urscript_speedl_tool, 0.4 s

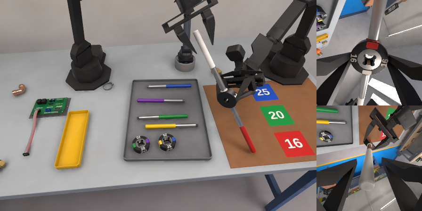R 117 316 501, 47 77 -43, 88 -40 25, 48. L 203 455 437, -60 -2 -80, 68 -54 -50, 59. Camera 647, -2 75 67, 100 2 0

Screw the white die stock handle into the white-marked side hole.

speedl(in_tool([0.003, 0.006, 0.000, -0.03, 0.00, -2.12]), a=5) # right
rq_move(71) # right
speedl(in_tool([0.000, 0.000, 0.000, 0.00, 0.00, 0.00]), a=5) # left
rq_move(65) # left
